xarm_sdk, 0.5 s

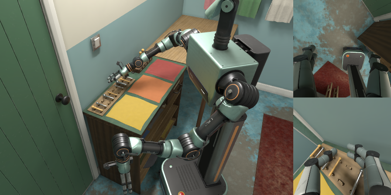R 523 -509 903, 89 9 -45, -7 -94 -33, 24, tips 0 -21 146, 12 20 147, -12 20 146. L 546 237 894, 0 0 -100, 0 -100 0, 126, tips 0 75 145, 12 -74 147, -12 -74 147. Base. Camera 580 764 1828, -19 -73 -66, -97 24 1
right.set_servo_cartesian([522.7, -509.1, 902.9, -144.2, -56.0, -35.1])
right.set_gripper_position(161)
right.move_thumb(0.0, -21.0, 145.5)
right.move_index(11.5, 20.1, 146.5)
right.move_middle(-11.5, 19.7, 146.4)
left.set_servo_cartesian([545.5, 237.0, 893.9, -179.9, 0.0, 0.0])
left.set_gripper_position(850)
left.move_thumb(0.0, 75.2, 145.4)
left.move_index(11.5, -74.1, 146.5)
left.move_middle(-11.5, -74.1, 146.5)
base.move(0.0, 0.0, 0.0)

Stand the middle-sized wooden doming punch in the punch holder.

right.set_servo_cartesian([532.7, -496.8, 903.7, -146.1, -53.2, -33.5])
right.set_gripper_position(166)
right.move_thumb(0.0, -21.5, 145.1)
right.move_index(11.5, 20.4, 146.6)
right.move_middle(-11.5, 19.8, 146.6)
left.set_servo_cartesian([545.0, 236.8, 894.2, -179.9, -0.1, 0.0])
base.move(0.0, 0.1, 0.0)
